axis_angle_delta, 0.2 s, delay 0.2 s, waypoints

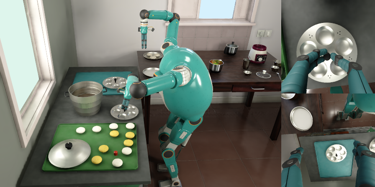R 245 -365 331, 0 0 -100, 0 100 0, 126, tips 0 -75 146, 12 74 147, -12 74 147. L 399 133 46, 25 -3 -97, -14 -99 0, 9, tips 0 13 145, 12 -10 146, -12 -15 146. Base. Camera 375 1651 1046, -5 -86 -51, -100 5 2

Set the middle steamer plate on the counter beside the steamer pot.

right position: 0.0 0.0 0.0
left position: 0.0 0.0 -0.1; rotation: -0.93 -0.36 -0.03 0.1; gripper: 3.1; thumb: 0.0 1.5 0.0; index: 0.0 -1.8 0.0; middle: 0.0 -1.6 0.0
base: 0.0 0.0 0.0
